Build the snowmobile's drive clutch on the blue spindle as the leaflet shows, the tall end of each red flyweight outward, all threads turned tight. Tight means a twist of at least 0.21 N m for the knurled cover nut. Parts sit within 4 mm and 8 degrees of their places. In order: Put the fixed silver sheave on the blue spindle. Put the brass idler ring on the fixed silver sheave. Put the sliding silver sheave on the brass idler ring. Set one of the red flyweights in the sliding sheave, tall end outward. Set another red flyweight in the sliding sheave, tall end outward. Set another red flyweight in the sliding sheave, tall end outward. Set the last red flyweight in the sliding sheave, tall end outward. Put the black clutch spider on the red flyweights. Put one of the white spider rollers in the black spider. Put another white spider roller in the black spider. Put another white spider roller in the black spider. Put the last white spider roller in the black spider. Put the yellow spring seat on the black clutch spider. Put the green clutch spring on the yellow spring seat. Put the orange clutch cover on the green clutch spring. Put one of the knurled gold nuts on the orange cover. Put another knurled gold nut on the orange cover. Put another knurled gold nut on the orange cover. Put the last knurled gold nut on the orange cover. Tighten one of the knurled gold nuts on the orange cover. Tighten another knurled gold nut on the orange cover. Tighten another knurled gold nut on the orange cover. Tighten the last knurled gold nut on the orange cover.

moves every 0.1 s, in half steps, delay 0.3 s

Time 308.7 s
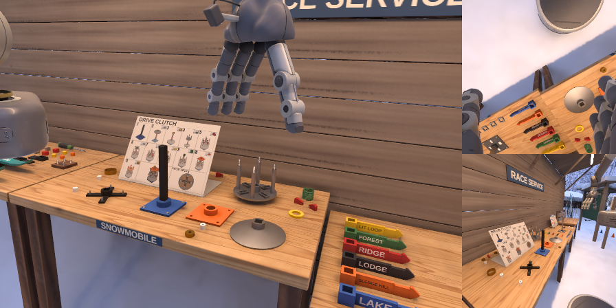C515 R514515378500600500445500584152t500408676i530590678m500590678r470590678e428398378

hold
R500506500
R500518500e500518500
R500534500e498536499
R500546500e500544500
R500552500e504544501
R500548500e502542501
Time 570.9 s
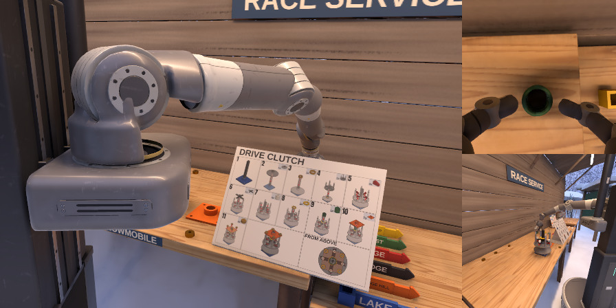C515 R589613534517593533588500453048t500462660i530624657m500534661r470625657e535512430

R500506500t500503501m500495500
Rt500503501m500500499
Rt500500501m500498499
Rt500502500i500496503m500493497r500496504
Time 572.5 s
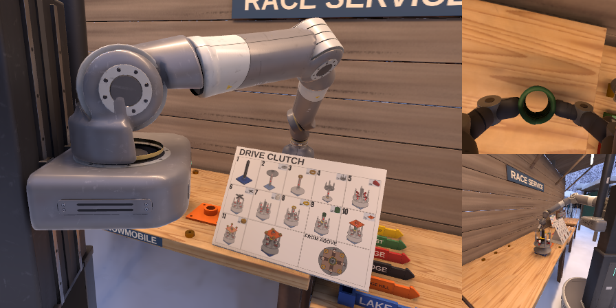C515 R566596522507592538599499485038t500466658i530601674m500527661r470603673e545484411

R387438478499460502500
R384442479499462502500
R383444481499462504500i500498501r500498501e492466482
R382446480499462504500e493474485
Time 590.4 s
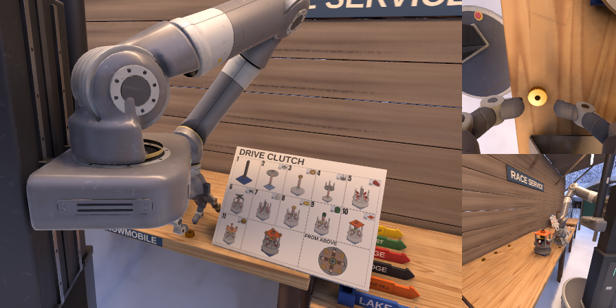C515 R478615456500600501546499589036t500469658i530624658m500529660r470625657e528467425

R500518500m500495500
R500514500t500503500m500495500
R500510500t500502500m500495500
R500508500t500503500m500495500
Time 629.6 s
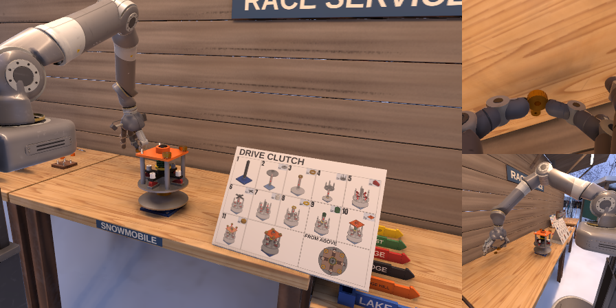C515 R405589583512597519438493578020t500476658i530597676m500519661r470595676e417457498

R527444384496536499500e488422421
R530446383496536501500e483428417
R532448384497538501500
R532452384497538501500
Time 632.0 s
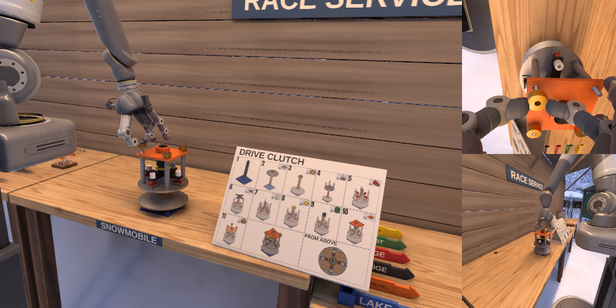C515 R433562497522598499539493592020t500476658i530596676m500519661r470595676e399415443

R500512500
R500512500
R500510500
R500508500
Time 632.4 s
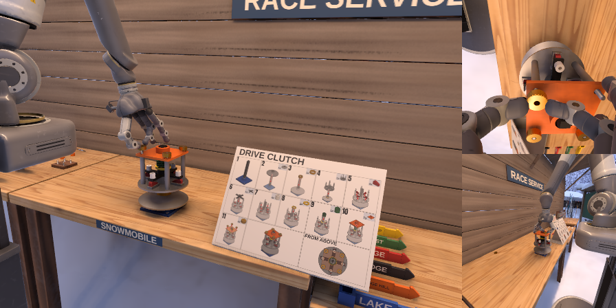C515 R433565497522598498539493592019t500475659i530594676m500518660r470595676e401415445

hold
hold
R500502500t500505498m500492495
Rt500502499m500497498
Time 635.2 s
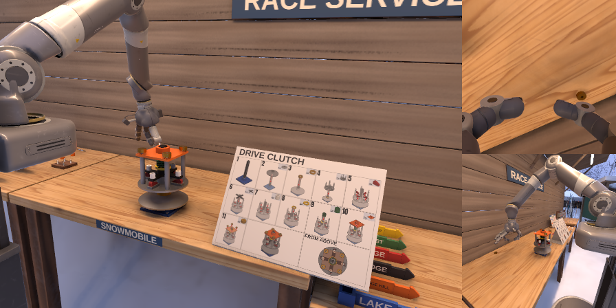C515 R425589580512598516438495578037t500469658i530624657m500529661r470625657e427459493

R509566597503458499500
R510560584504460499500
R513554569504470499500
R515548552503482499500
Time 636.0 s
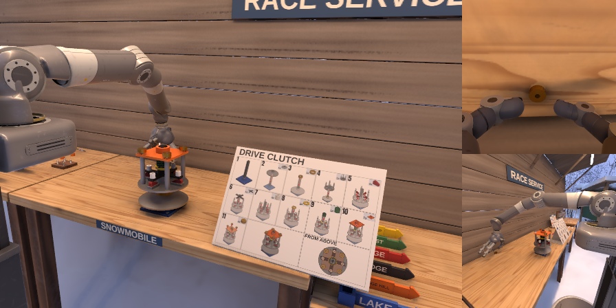C515 R429614614502598520409494540037t500469658i530624657m500529661r470625657e422506511

hold
R500500500
R502500501
R501506498
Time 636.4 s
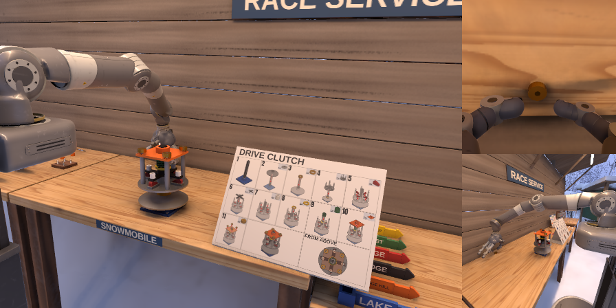C515 R429615615503598521408494540037t500469658i530624657m500529661r470625657e422506511

R499512497
R498514499
R500512500
R500514500
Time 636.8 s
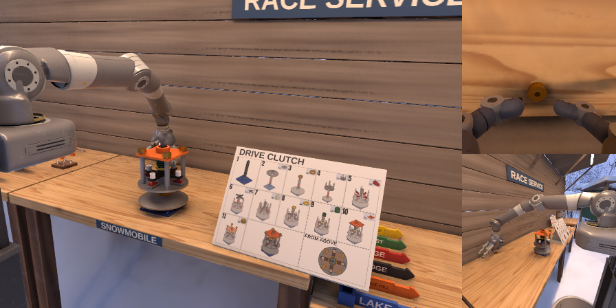C515 R429616615503598522408494540037t500469658i530624657m500529661r470625657e422507511

R500512500
R500508500
R500504500
hold
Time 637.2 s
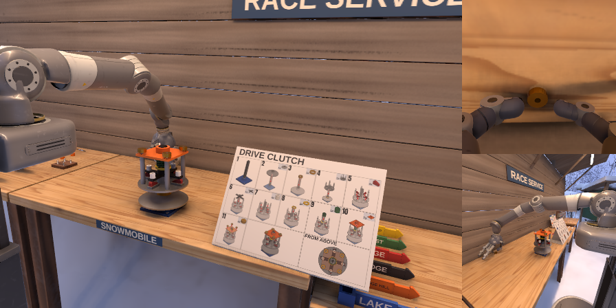C515 R429619615503598521408494540037t500469658i530624657m500529661r470625657e422509511

hold
hold
R502498501t500505500m500494500
hold
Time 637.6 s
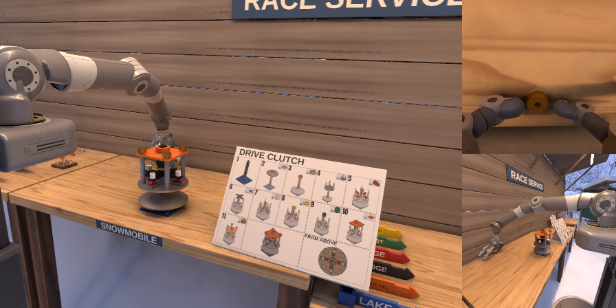C515 R429620615503598522408494540037t500469658i530624657m500529661r470625657e421509512

Rm500494500
R501500498t500503500m500494500
Rt500503500m500494500
Rt500503500m500494500
Rt500504499m500494499
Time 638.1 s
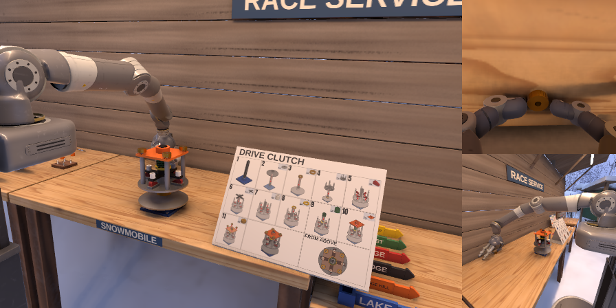C515 R429620615503598522408494540026t500473658i530624657m500523661r470625657e422509511

Rt500500499m500498499
R500500500t500502498i500498502m500495497r500498502
Ri500495504r500493506
Rt500504498i500494505m500494497r500493506
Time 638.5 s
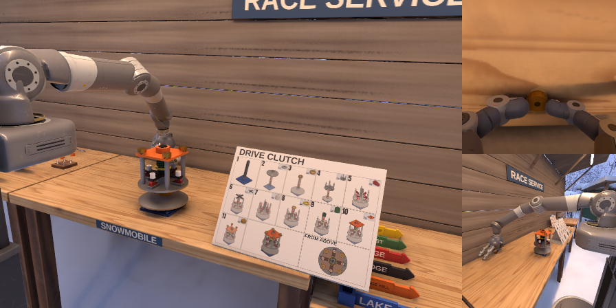C515 R429620615503598522408494540019t500475658i530624657m500518661r470625657e422509511

Ri500493506m500493497r500492506
Rt500505498i500493505m500492496r500492506
R499496497i500492506m500491496r500492506
R493482485t500506498i500492505r500492505
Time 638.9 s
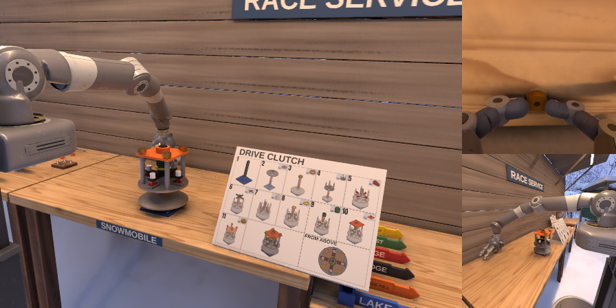C515 R429620615503598522408494540019t500475658i530619661m500518660r470619662e422509511

R486464467500502500500t500507497i500492505m500490495r500492505e531438484
R487448448500514500500i500492505m500489495r500493504e537412473
R491438433500528500500i500492505r500492505
R500432419500542500500t500507497i500492505r500493504
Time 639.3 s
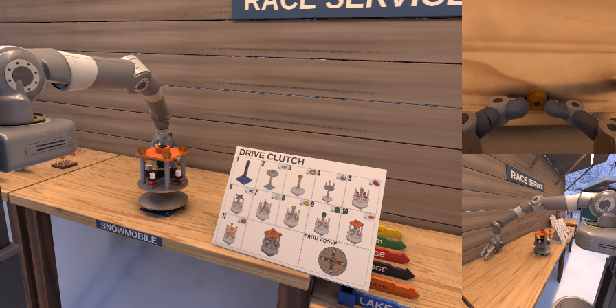C515 R428617613503598522408494540019t500475658i530610668m500517661r470608669e425502509

R506428407499552502500i500492504r500494503
R511426400497554501500
R515426399497552501500
R518426398497550501500i500498501r500497501
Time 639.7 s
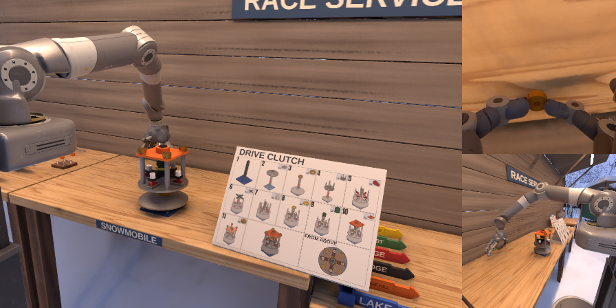C515 R427601594509597521425493565018t500475658i530599675m500517661r470599675e429475501

R519426396497548501500e487406436
R519428394497548501500e487414431
R521430397497548501500
R521430397497548501500
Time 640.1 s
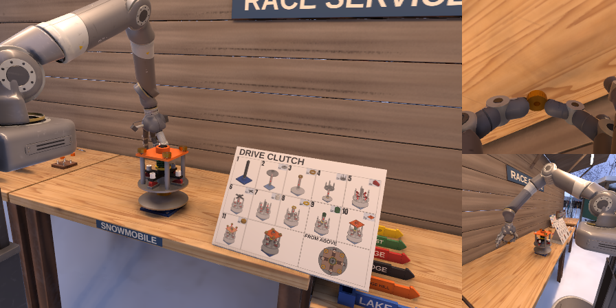C515 R431587574515597517451493587018t500475658i530596676m500517661r470596676e426451487

R521432395497550501500
R524438394497552501500
R523444396497554501500
R523456402497558501500
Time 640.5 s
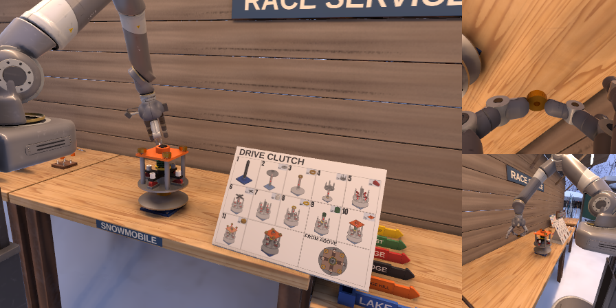C515 R435571551520597511485492599018t500475658i530595676m500517661r470595676e420433471

R521470412497554501500
R518494434497536501500
R514514456497518501500
R508514477
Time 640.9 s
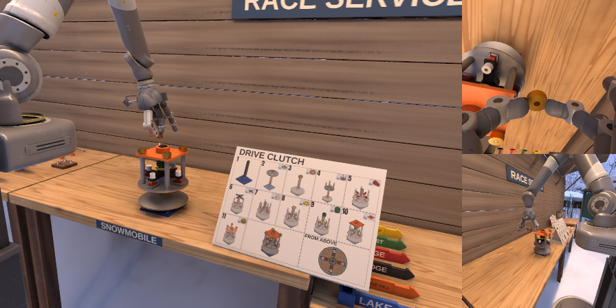C515 R440560528522598502526492596018t500475658i530595676m500517661r470595676e412422457

R504504495498502499500
hold
hold
hold
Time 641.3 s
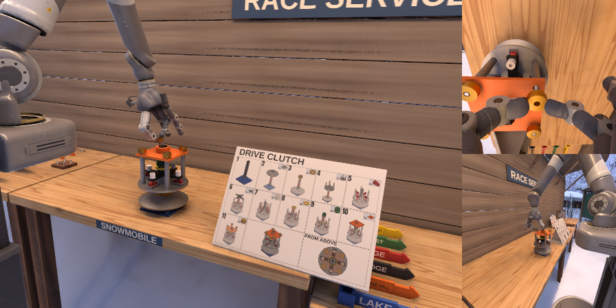C515 R443562519521598498539493592018t500475658i530595676m500517661r470595676e412422456

hold
R500500500501500503500
hold
R502502501502500501500
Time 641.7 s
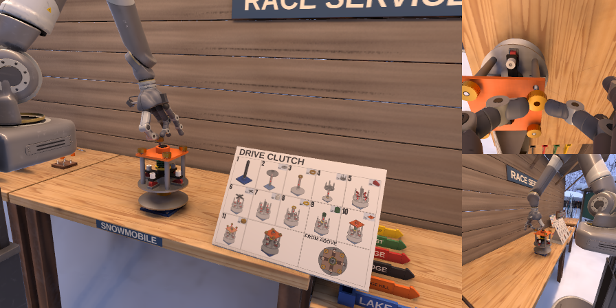C515 R443562520522598498539493592018t500475658i530595676m500517661r470595676e412422456

R500506500
R500510500
R500512500
R500512500
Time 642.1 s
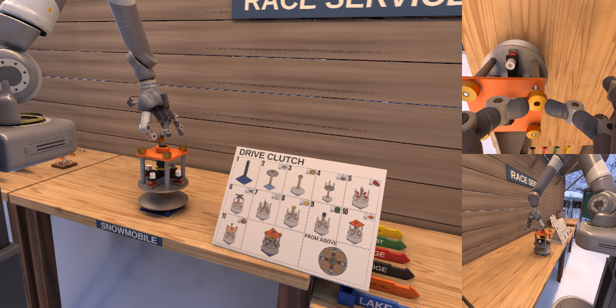C515 R443562520521598499539493592018t500475658i530595676m500517661r470595676e413422456

R500512500
R500510500
R500506500
R500502500
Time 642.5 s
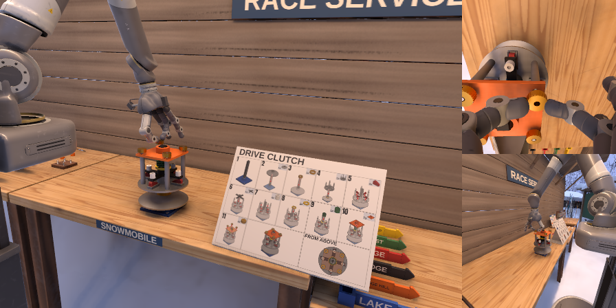C515 R443565520521598499539493592018t500475658i530595676m500517661r470595676e414423457

R500500500
hold
hold
R500502500t500504499m500494497
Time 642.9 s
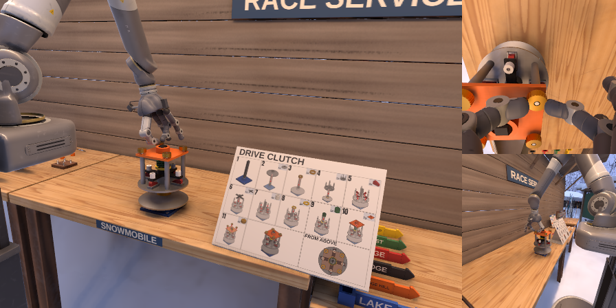C515 R443566520521598499539493592018t500475658i530595676m500517661r470595676e414424458

Rt500499500m500499500
Rt500498500m500502500
Rt500497500m500503500
R500500500t500496500m500505500
Rt500495500i500508496m500507500r500509496
Rt500499500i500517491r500519490
R500496500t500501500i500522486m500503499r500519489
R500480500t500502500r500515490e499494485
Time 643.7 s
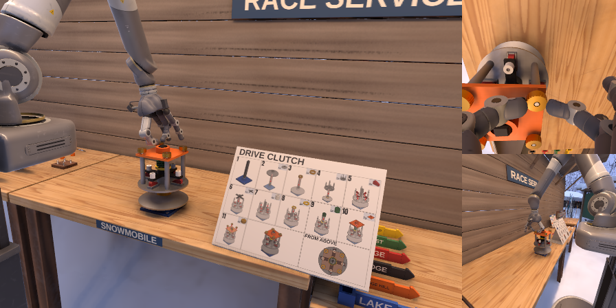C515 R443566520521598499539493592025t500472658i530595676m500521661r470595676e414424458

R501464498i500513490r500510492
R501456498t500501500r500509492
R497458501i500506496r500505496
R499474502r500503497
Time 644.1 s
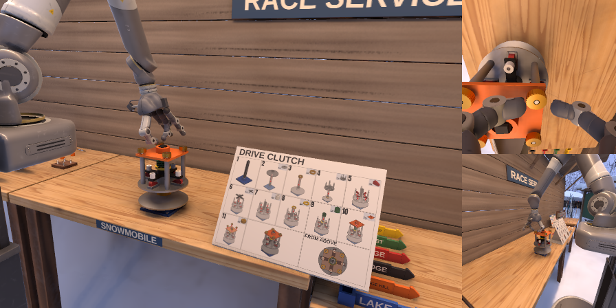C515 R443563520521598499539493592029t500472658i530617663m500525660r470617664e413422455

Ri500501499r500505496
hold
hold
hold
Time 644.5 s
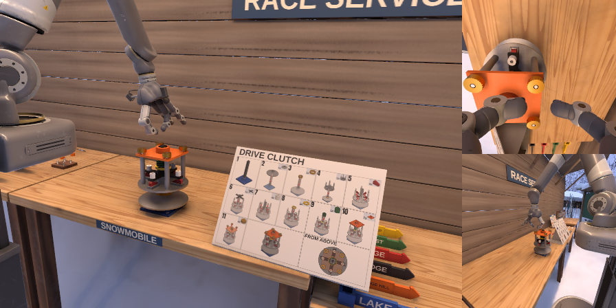C515 R443556520521598499539493592029t500473658i530624658m500525660r470621660e410420452

Rt500493507i500498501m500507506r500496503
Rt500473519i500488509m500528518r500485511
Rt500453520i500478514m500550519r500477516
Rt500445510i500482511m500554509r500473516
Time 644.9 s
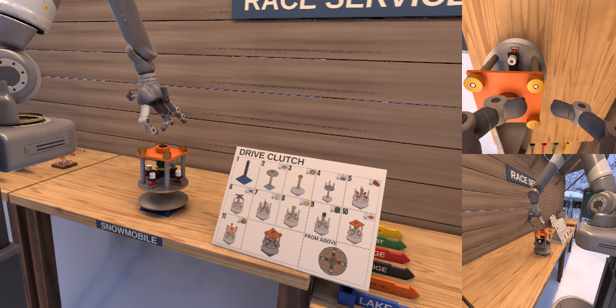C515 R443556520521598499539493592032t500471660i530621661m500526662r470623659e410420452

Rt500464502i500490505m500536500r500480511
Rt500482497r500489505
Rt500491497m500506498
Ri500504497m500502499
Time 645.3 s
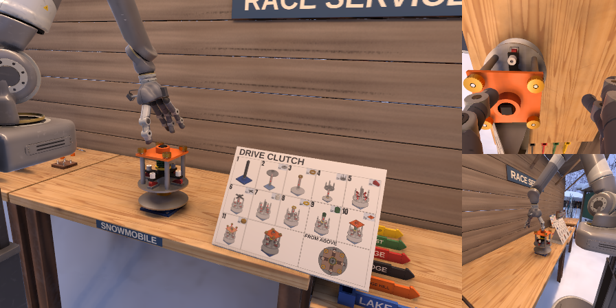C515 R443556520521598499539493592150t500414678i530591680m500587679r470593677e411420452

R501496498t500500499i500496498m500497500r500495500
R503482497t500510499i500489498m500488500r500488500
R510466495t500511499m500488500r500489500
R532456482501500503500t500509499i500495497m500489499r500490499
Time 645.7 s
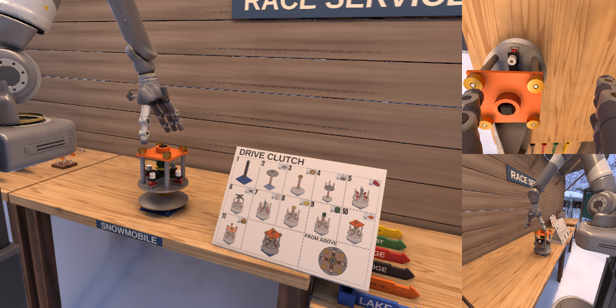C515 R443556520521598499539493592152t500409676i530589681m500589678r470589678e410420452

R557454466500500506500t500507499i500492498m500489499r500490499
R581458453500502506500t500507500i500490500m500489500r500489500
R593462449500502506500t500507500i500488500m500488500r500488500
R595468445500502506500t500507500i500488500m500487500r500488500
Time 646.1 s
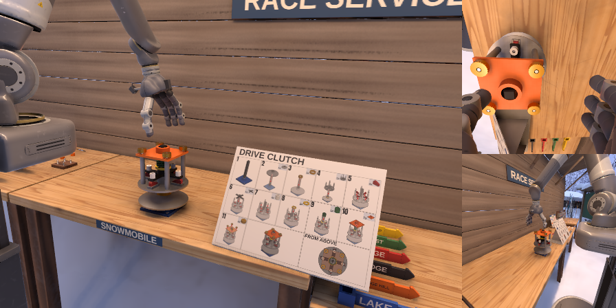C515 R450547516519598499539493592127t500422676i530575678m500572678r470574678e408417445

R597472444t500508500i500489500m500488500r500488500
R600476443499500504500t500508500i500488500m500488500r500488500
R598480442499500504500t500509500i500488500m500488500r500488500e541510476
R598484442501502504500t500510500i500488500m500488500r500488500
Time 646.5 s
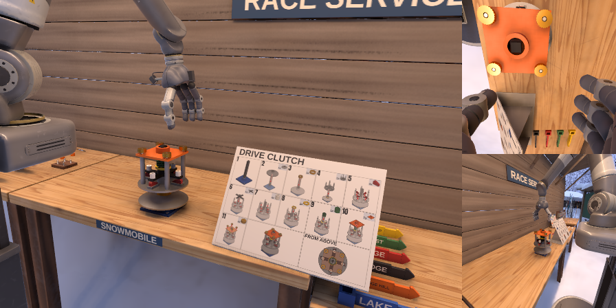C515 R471540504515599499540495591104t500430676i530561678m500557678r470559678e410417439

R600488443501502504500t500511500i500488500m500488500r500488500
R599490445t500511499i500488500m500489500r500488500
R599492445499500502500t500510500i500489500m500495500r500495500
R598494442499502504500t500511500i500495500m500496500r500495500
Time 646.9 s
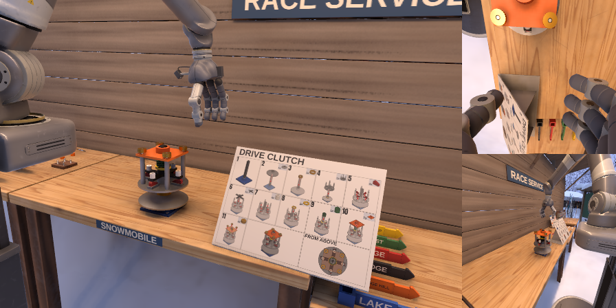C515 R493536491510599500541496591079t500441676i530546678m500543678r470544678e420420434

R598498440501502504500t500512500i500496500
R600502443t500512500i500498500
R600504443499500502500t500502500i500497500m500498500r500498500
R600506443499500504500t500507498i500495499m500495499r500495499e568554482
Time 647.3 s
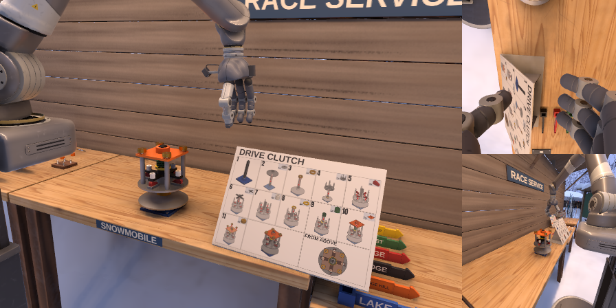C515 R515535478507600499541498591060t500453676i530537678m500536678r470537678e432426431

R599512445501502504500t500502500i500499500m500499500r500499500
R600518443501502503500t500507499i500498500m500498500r500497500
R595522445501500503500t500502500i500503500m500502500r500502500
R584530452501500504500t500501500i500502500m500502500r500502500
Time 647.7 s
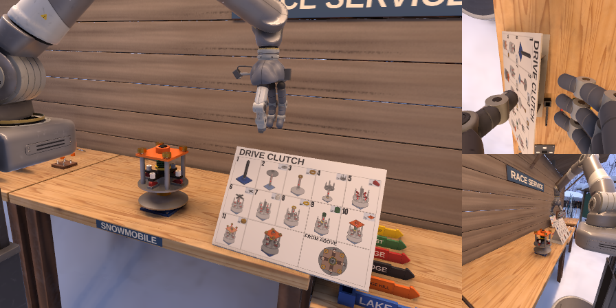C515 R537536465503600500542499591049t500460675i530533678m500533678r470534678e448438428

R569536461
R542538477500502500500
R516534491
R503520499498500499500
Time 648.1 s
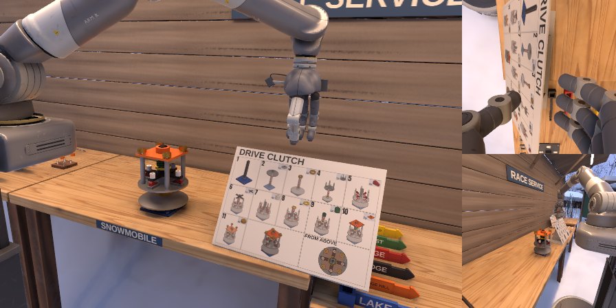C515 R556543454500600500542500591049t500462675i530535678m500535678r470535678e462456428

hold
R500500500
hold
hold
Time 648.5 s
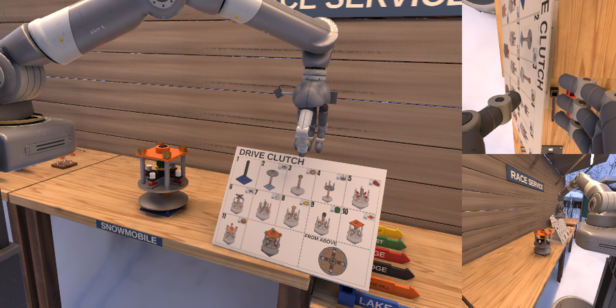C515 R558548453499600500543501590049t500462675i530535678m500535678r470535678e465460429

hold
R500512500t500504500i500495500m500496500r500495500
R500524500501500498500
R500532500t500504500i500495500m500496500
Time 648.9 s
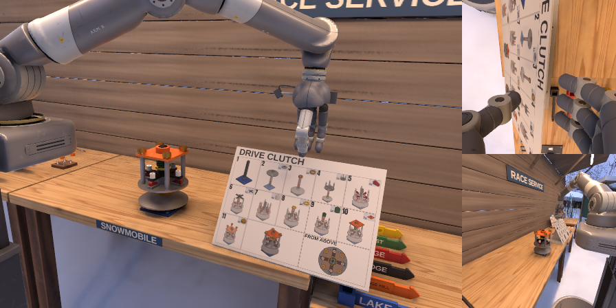C515 R558548453499600500543501590049t500462675i530535678m500535678r470535678e464460428

R500534500t500504500i500495500m500496500r500495500
R500534500t500504500i500495500m500496500
R500532500t500504500i500495500m500496500r500496500
R498524499t500504500i500495500m500496500r500496500
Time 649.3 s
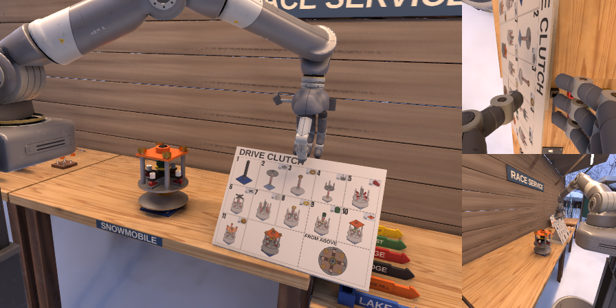C515 R558554453500600500543500590040t500467675i530529678m500530678r470530678e465462428

R497514501t500504500i500495500m500496500r500496500
R500506500t500504500i500495500m500496500r500496500
R500502500i500495500m500496500r500496500
Rt500504500i500495500m500496500r500496500
